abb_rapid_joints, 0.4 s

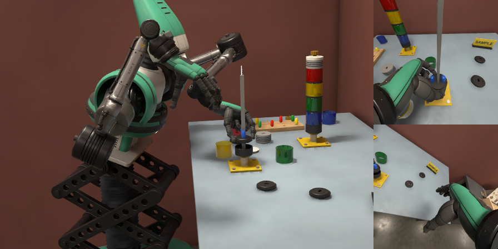R joints 27 75 53 124 91 -115 24, 380 -400 279, 0 0 -100, 100 0 0, 96, tips 15 -12 123, 21 106 124, 4 106 125, -13 107 122, -28 104 102. L joints 131 11 -102 124 56 -88 160, 463 -110 102, 29 -49 -82, -85 -52 0, 35, tips 16 -13 125, 15 -81 125, 6 -45 63, -10 -43 56, -22 -42 51. Torso joints 92. Base. Camera 672 -1636 580, -24 93 -27, 97 23 -6
T_ROB_R: MoveAbsJ [27.0,74.8,52.6,124.1,90.9,-115.1,24.1], vmax, fine, tool0;
T_ROB_R: g_MoveTo 96.0;
T_ROB_R: Set_thumb [14.9,-12.1,123.1];
T_ROB_R: Set_index [21.1,105.7,124.2];
T_ROB_R: Set_middle [4.0,106.3,125.3];
T_ROB_R: Set_ring [-12.5,106.7,121.6];
T_ROB_R: Set_little [-28.2,104.4,102.2];
T_ROB_L: MoveAbsJ [131.4,11.3,-101.5,124.0,56.4,-88.0,160.2], vmax, fine, tool0;
T_ROB_L: g_MoveTo 34.6;
T_ROB_L: Set_thumb [16.0,-13.5,124.7];
T_ROB_L: Set_index [14.5,-81.0,125.4];
T_ROB_L: Set_middle [6.1,-45.1,63.0];
T_ROB_L: Set_ring [-10.3,-42.7,55.9];
T_ROB_L: Set_little [-21.8,-41.7,51.0];
Set_torso [92.1];
Set_base [0.0,0.0,0.0];

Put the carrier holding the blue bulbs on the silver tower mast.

T_ROB_R: MoveAbsJ [27.1,74.9,52.7,124.0,91.1,-115.2,24.1], vmax, fine, tool0;
T_ROB_R: Set_thumb [14.9,-12.0,123.1];
T_ROB_R: Set_index [21.1,105.6,124.3];
T_ROB_R: Set_ring [-12.6,106.7,121.6];
T_ROB_L: MoveAbsJ [129.2,11.3,-101.5,124.2,54.2,-89.0,160.3], vmax, fine, tool0;
T_ROB_L: g_MoveTo 19.4;
T_ROB_L: Set_thumb [16.5,-26.8,123.4];
T_ROB_L: Set_index [15.4,-66.9,123.5];
T_ROB_L: Set_ring [-10.1,-42.2,56.1];
T_ROB_L: Set_little [-21.4,-41.6,51.0];
Set_base [0.0,0.2,0.0];
